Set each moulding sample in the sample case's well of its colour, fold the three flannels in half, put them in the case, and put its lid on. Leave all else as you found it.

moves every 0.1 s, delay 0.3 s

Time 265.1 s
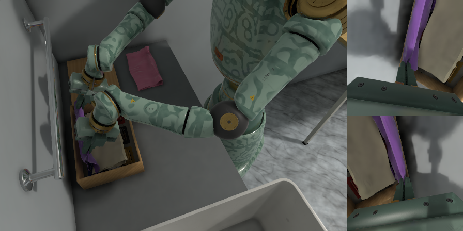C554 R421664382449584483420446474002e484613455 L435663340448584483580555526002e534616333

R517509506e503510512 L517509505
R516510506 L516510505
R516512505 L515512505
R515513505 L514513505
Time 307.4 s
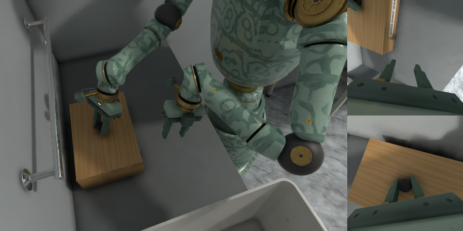C554 R439672362468588465426500567031e498617441 L500662351470594481589534529050e569617312

R500499501
R500500501
hold
R501501500
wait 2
R501501500500500499510
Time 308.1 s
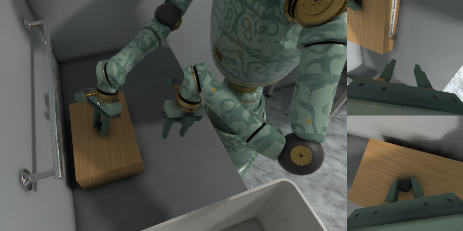C554 R439672363468588466426499567031e498616441 L500662351470594481589534529050e569617312

R501501500500500499509
R500500500500500500515
R500499501
R500498501
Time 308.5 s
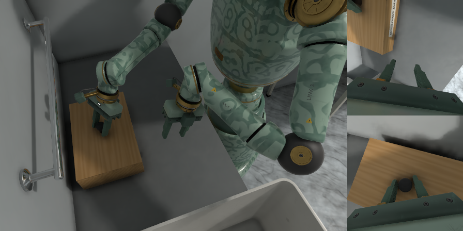C554 R439672362468588466426500567041e498616441 L500662351470594481589534529050e569617312

hold
R500497500
R501492501
R503486503
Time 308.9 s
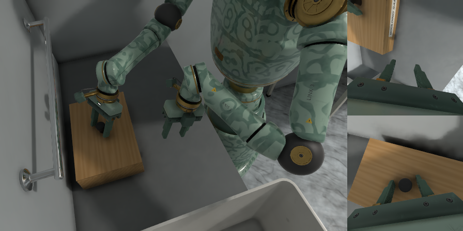C554 R439672363468588466426500567056e498616441 L500662351470594481589534529050e569617312

R505483506
R506483507e501511510
R507484508e498510512
R508484509e498509513
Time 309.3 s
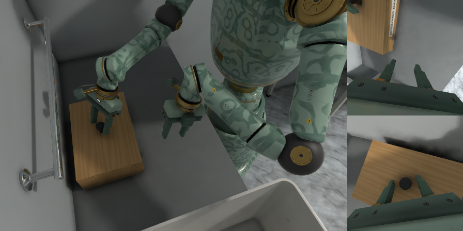C554 R440668363468588466426500567056e498618442 L500662351470594482589534529050e569617312

R511484512e502510513
R513485516
R514485520
R516486525
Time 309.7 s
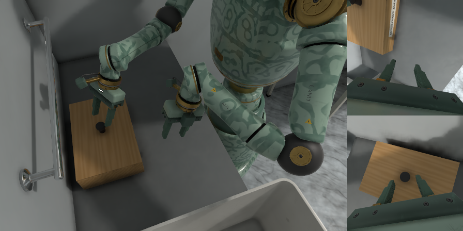C554 R444660368468588465426500567056e498624448 L500662351470594482589534529050e569617312

R519486529
R521486532
R523486535
R522487535
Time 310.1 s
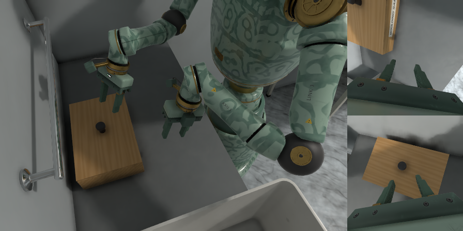C554 R449654377468588465426500567056e502629453 L500662351470594482589534529050e569617312

R514493523
R505498508
hold
hold
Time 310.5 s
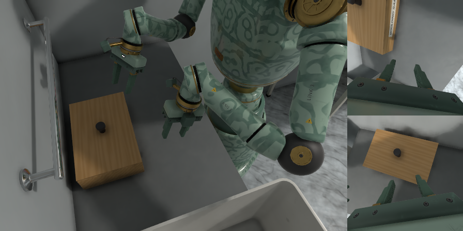C554 R459648391468588465426500567056e512638460 L500662352470594482589534529050e569617312

hold
hold
hold
hold
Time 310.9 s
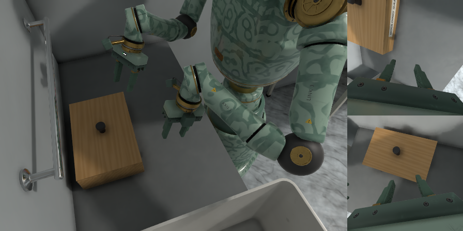C554 R459648392468588466426500567056e513638460 L500662351470594481589534529050e569617312

hold
hold
hold
hold
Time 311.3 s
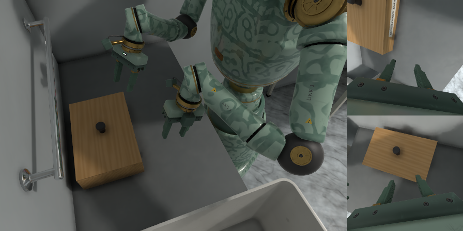C554 R459648392468588466426500567056e513638460 L500662351470594481589534529050e569617312

hold
hold
hold
hold
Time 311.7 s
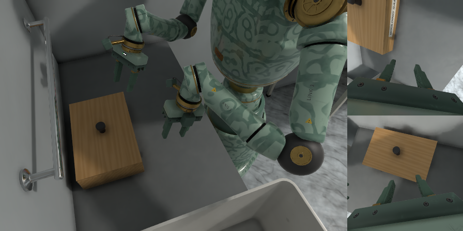C554 R459648392468588466426500567056e513638460 L500662351470594481589534529050e569617312

done
